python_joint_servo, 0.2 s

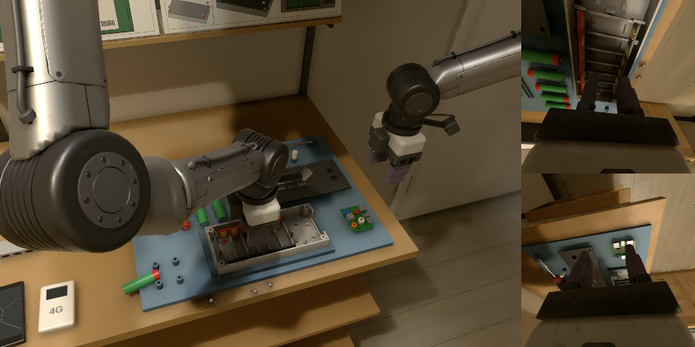R joints -31 51 -59 123 -7 -65 -16, -4 -237 123, 0 0 -100, -100 -1 0, 51. L joints -47 10 -44 104 -27 -65 141, -47 47 79, 0 0 -100, -100 -1 0, 31. Torso joints 608. Base. Camera -503 213 688, 67 -25 -69, -31 -95 4
right.servo_j([-0.546, 0.896, -1.033, 2.144, -0.118, -1.142, -0.285])
right.gripper.move(0.051)
left.servo_j([-0.814, 0.167, -0.762, 1.819, -0.478, -1.138, 2.459])
left.gripper.move(0.031)
torso.move(0.608)
base.move(0.000, 0.000, 0.000)

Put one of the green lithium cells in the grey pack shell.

right.servo_j([-0.546, 0.895, -1.033, 2.143, -0.118, -1.142, -0.286])
left.servo_j([-0.737, 0.191, -0.727, 1.868, -0.373, -1.206, 2.391])
left.gripper.move(0.067)
